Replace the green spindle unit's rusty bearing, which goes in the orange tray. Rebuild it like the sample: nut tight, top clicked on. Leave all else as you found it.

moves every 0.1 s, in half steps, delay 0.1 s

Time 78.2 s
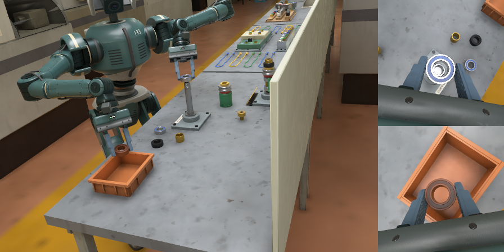C526 R433637488522588458412500453046e352591540 L485610576504579438400500493046e532563666

R499502497500500500500
hold
hold
R505510498 L500506500
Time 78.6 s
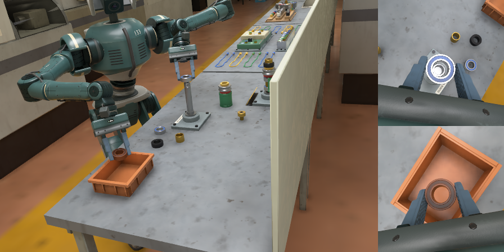C526 R432638486521588458411500454046e352592540 L485611576504579438400500493046e532563666

R512524495 L500514500
R516540493 L500522500
R516550493 L502530501
R509550496 L502546501
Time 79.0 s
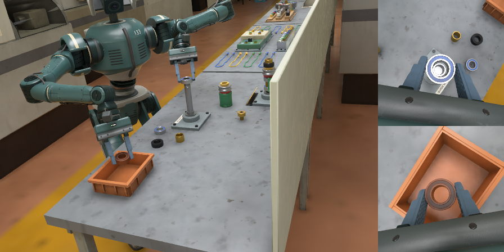C526 R434643485521588458411500454046e354594539 L485613576504579438400500493046e532564666

R503544499 L500562500e502526488
R500534500 L500576500e502526485
R500524500500500500517 L499580502e503536486
R500510500 L499574502e502536485
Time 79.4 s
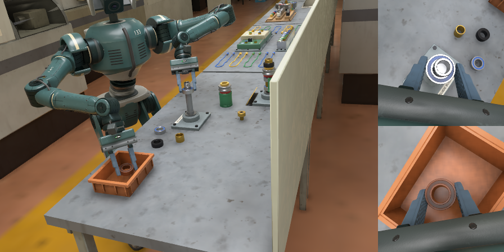C526 R436653485521588458411500454046e356598540 L485625576504578438400500493046e533569664

L501564503e501534489
L502558501
L502548501
L502540501
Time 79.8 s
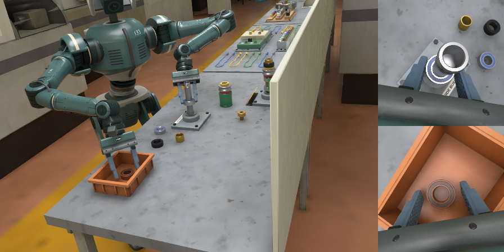C526 R436654485521588458411500454063e356599540 L485637576505578437400500493046e534576662

L500536500
L502534501
L502538501
L502536501
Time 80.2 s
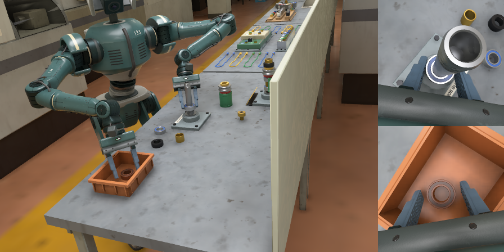C526 R436654485522588458411500454063e356598540 L485642576505578437400500493046e534579662

L502532501
L502532501
hold
hold
